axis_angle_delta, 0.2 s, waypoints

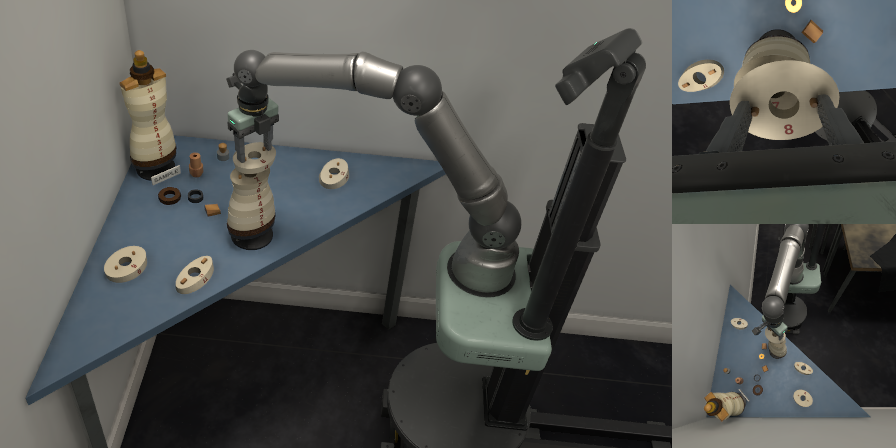R 608 -112 272, 0 0 -100, -70 -72 0, 66. Base. Camera 352 1249 1364, 3 -72 -69, -99 -9 6

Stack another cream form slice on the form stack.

position: 0.9 0.7 -1.1; rotation: 0.18 -0.24 -0.96 0.8; gripper: 6.0
base: 0.0 0.0 0.0
